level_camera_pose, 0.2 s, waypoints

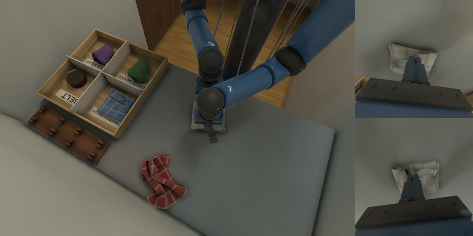R 97 661 345, 6 99 -9, 99 -7 -10, 2. L 91 661 242, 9 99 7, -99 8 9, 5. Base. Camera 731, -4 93 37, 100 4 0
R524665336506599491599493490002 L523665311509599507401508509005 B500500500

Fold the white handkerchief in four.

R528667336507599492599492492000 L526667310509599507401509508006
